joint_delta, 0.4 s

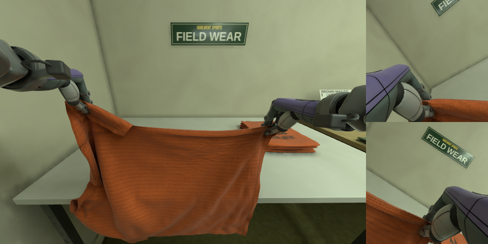R joints 101 71 -36 133 -125 77 -127, 530 -242 1047, 46 7 -88, 88 3 47, 0, tips 15 41 124, 22 50 126, 5 49 126, -12 47 122. L joints 129 63 -54 126 52 -96 60, 539 263 1112, 46 10 -88, -86 -19 -47, 0, tips 13 -37 125, 21 -49 125, 3 -48 126, -13 -47 121. Torso joints 285. Base. Head 0 23. Camera 215 0 1203, 92 0 -39, 0 -100 0

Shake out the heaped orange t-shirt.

R500498499498499500499500t506540477i496474487m501486493 L499499499498499501499500t508459477i496524487m502513492 B549500499
